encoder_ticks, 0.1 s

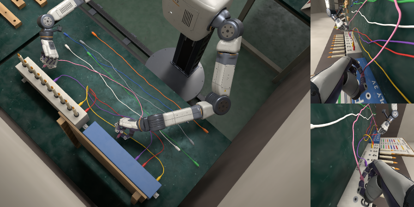R joints 42 46 -31 63 102 -54 -123, 699 -377 58, 74 0 -67, 0 100 0, 2, tips 18 35 106, 18 58 108, 7 46 63, -10 43 56, -22 42 51. L joints 41 32 -40 83 67 -45 -85, 696 149 57, 74 0 -67, 0 100 0, 1, tips 18 -35 106, 20 -58 108, 7 -45 62, -10 -43 56, -22 -42 51. Torso joints 635. Base. Camera 933 434 1490, -31 -18 -93, -68 73 9
2520,2573,1692,2764,3205,1429,647,2,18,35,106,18,58,108,7,46,63,-10,43,56,-22,42,51,2511,2406,1596,2987,2812,1539,1080,1,18,-35,106,20,-58,108,7,-45,62,-10,-43,56,-22,-42,51,635,0,0,2048

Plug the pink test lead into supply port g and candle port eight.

2577,2535,1675,2661,3211,1352,595,0,19,43,102,19,50,104,7,46,63,-10,43,56,-22,42,51,2537,2388,1591,2921,2883,1511,998,0,19,-44,102,20,-50,104,7,-45,63,-11,-43,56,-21,-42,51,635,0,0,2048
